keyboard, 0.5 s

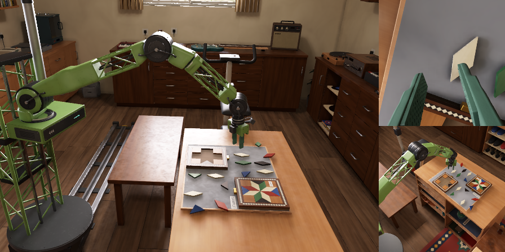R 267 775 1445, 8 99 8, 54 2 -84, 42. Base. Camera 831, 1 42 91, 100 -2 0

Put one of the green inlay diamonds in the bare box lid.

> d90 f8 w68 q19 l4
